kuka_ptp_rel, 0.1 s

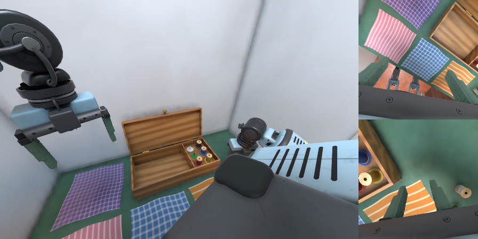R joints -27 49 50 130 58 -98 42, 247 -541 133, 18 -13 -98, -61 -79 0, 44. L joints 137 6 -94 82 -60 93 -105, 431 -29 405, 0 0 -100, 0 -100 0, 110. Torso joints 476. Base. Head -42 33. Camera 132 -60 616, 62 -56 -55, -67 -74 0

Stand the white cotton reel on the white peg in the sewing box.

R: PTP_REL {A1 -1.49, A2 -2.69, A3 2.19, A4 -0.16, A5 -0.63, A6 -0.15, A7 -0.72}
